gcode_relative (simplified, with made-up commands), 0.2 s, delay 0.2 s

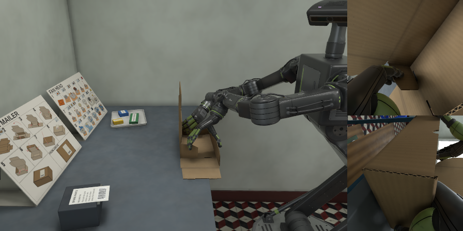R 605 -152 31, 76 1 -65, -1 100 0, 10, tips 15 28 124, 21 53 126, 4 53 125, -13 53 122, -28 54 109. L 529 75 56, -7 42 -90, -99 -11 3, 96, tips 15 18 119, 23 -112 121, 2 -113 122, -13 -113 119, -28 -110 98. Base. Camera 610 1115 605, 5 -93 -36, -100 -4 -2

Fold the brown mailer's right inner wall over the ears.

T1 G91 G1 X0.0 Y0.0 Z0.0 A0.0 B0.0 C0.0 S0.0
T1 M100 (ring) -0.4 -3.1 -0.4
T1 M100 (little) -0.2 1.9 0.1
T2 M100 (index) -1.9 0.4 -0.6
